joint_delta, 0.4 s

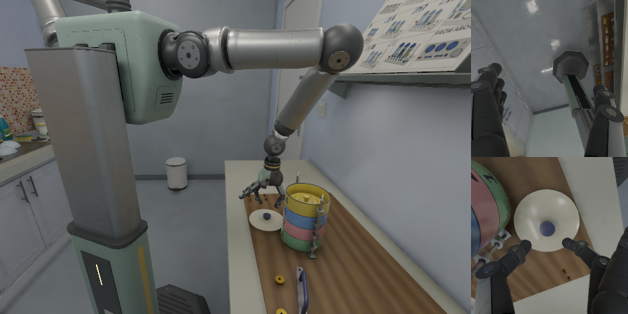R joints 5 96 -59 126 -38 -21 22, 222 -432 914, 0 3 -100, 2 100 3, 44, tips 0 -36 145, 23 102 130, 0 26 146, -23 102 130. L joints -8 140 22 113 -73 48 -136, 429 360 1371, 0 0 -100, 0 -100 0, 126, tips 0 76 145, 23 -74 147, 0 -74 147, -23 -74 147. Torso joints 906. Base. Camera -500 -547 1367, 88 31 -35, 34 -94 2

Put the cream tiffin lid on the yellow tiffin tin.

R488479488474524489467503t500503500i500501498m500505501r500501500 B500500500
